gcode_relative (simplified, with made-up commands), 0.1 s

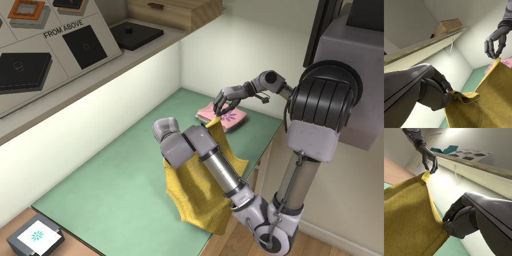R 422 -142 230, 35 37 -86, 59 62 51, 0, tips 15 46 122, 21 56 125, 5 56 125, -11 50 122, -29 52 110. L 459 156 297, 37 -36 -85, -61 60 -52, 0, tips 15 -48 121, 22 -60 125, 5 -59 125, -11 -54 122, -30 -55 109. Base. Camera -2 786 938, 41 -68 -61, -85 -52 1

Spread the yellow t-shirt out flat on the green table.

T1 G91 G1 X5.4 Y-0.7 Z-4.0 A-0.4 B0.4 C0.1 S0.0
T2 G91 G1 X5.9 Y-0.3 Z-3.7
